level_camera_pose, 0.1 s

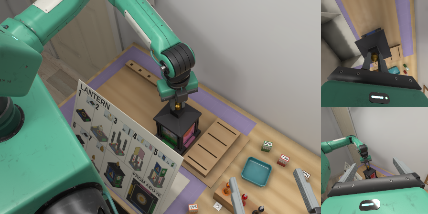R 167 562 196, -11 7 99, 99 -1 12, 110. L 14 820 536, 0 100 0, 95 0 30, 21. Camera 1035, -4 84 54, 100 5 0
R542641299489507599599499512110 L503705384500600500595500530021

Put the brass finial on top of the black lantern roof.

L504706384500600501595500530000
